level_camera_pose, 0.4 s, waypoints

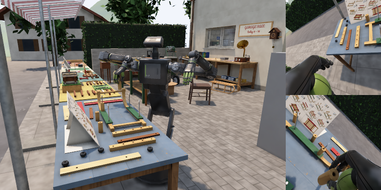R -209 333 1726, 0 100 1, -85 0 -53, 20, tips 12 29 124, 22 65 125, 2 61 125, -10 43 56, -22 42 51. L 332 281 1464, 0 100 0, 47 0 88, 96, tips 15 12 123, 21 -106 124, 4 -106 125, -13 -107 122, -28 -104 102. Base. Camera 592, 0 25 97, 100 0 0
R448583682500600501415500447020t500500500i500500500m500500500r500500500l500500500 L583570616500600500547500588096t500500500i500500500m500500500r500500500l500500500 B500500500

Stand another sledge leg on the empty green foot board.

R470584670500600500415500447005t504539482i498477491m503481490r500499500l501499501
